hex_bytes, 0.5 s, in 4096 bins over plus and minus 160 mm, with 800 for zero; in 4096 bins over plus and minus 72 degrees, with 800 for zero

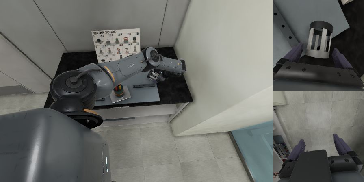R 350 786 -300, 0 100 0, 21 0 -98, 94. L 182 783 593, -31 85 42, 57 -19 80, 94. Base. Head 78 60. Camera 1623, 0 87 50, 100 0 0

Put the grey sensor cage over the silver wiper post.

8008008008008008000007C47EF8688038028016CF800800800800800
